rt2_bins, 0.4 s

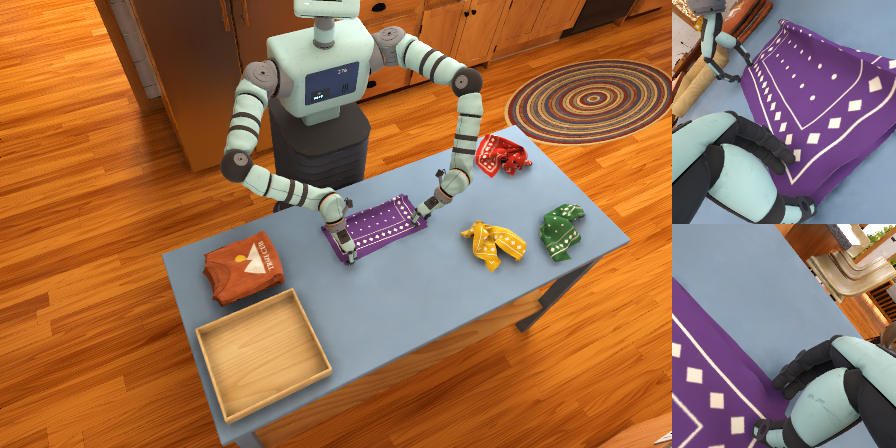R 548 -147 855, 0 0 -100, 99 11 0, 30, tips 13 18 104, 18 60 105, 4 61 105. L 526 145 855, 0 -1 -100, -10 100 -1, 32, tips 12 -17 104, 18 -61 105, 4 -62 105. Base. Camera 1184 -519 2098, -50 26 -82, 42 91 3

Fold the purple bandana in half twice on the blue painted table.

0 128 128 125 128 128 128 159 128 128 129 128 128 128 128 128 128 128 128 126 128 128 128 154 128 128 128 128 128 128 128 128 128 128 128 128
